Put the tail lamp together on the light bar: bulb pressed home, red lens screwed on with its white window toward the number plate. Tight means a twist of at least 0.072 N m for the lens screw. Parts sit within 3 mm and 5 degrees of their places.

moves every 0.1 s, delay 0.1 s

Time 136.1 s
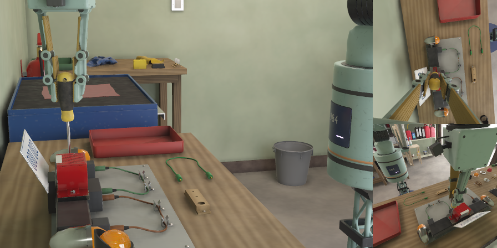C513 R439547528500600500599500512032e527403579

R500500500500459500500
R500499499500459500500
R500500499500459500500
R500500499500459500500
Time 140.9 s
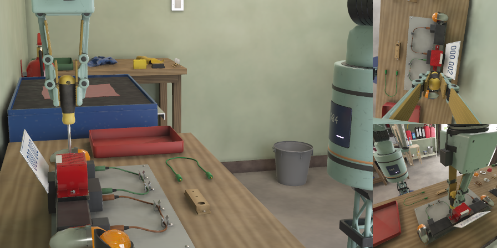C513 R439549527500600500402500480031e527404578

R500494501500484500500
R500497500500468500500
R500500500500460500500
R501500500500459500500
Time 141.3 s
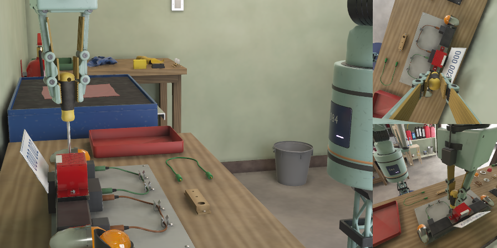C513 R439548527500600500417500444031e527403579

R501499501500459500500
R500500501500459500500
R500501501500459500500
R500500500501459500500
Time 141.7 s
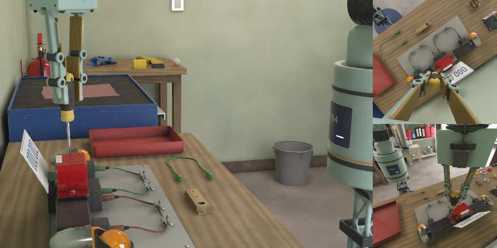C513 R439548528500600500465500406031e528403579

R500499500501459500500
R500500500500459500500
R499500501500459500500
R499500501500459500500
